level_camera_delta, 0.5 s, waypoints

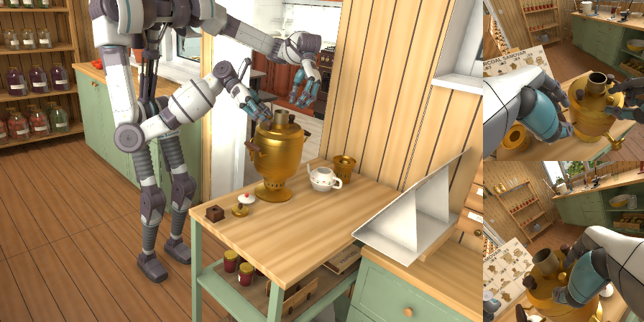R 115 413 1248, 80 57 -19, -23 0 -97, 28, tips 21 25 153, 22 91 154, 9 55 91. L 231 374 1334, -38 90 -20, -47 -1 88, 31, tips 21 -32 154, 34 -84 155, 9 -84 155. Base. Camera 708, 2 43 90, 100 -5 0

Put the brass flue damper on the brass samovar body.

R463480492500497500501t500500500i500500500m500500502 L500500500t500500500i500500500m500500500 B500500500
